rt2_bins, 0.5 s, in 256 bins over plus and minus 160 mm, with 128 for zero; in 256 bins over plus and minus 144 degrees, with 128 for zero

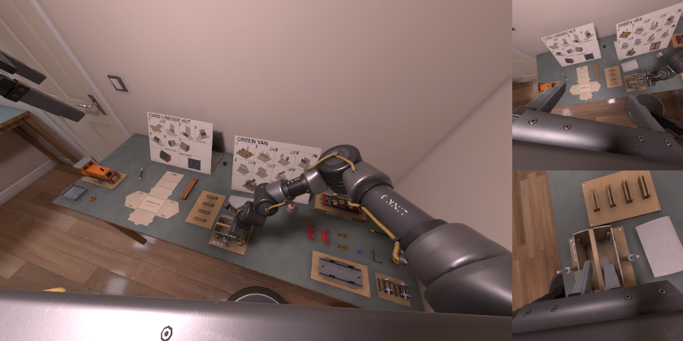R 411 124 91, 12 48 -87, 97 -24 0, 20. L 405 369 664, 51 -5 -86, -55 -79 -28, 110. Base. Camera 127 4 806, 64 3 -76, 4 -100 0

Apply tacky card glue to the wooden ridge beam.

0 139 95 163 133 127 123 127 128 128 128 128 128 128 0 128 128 128
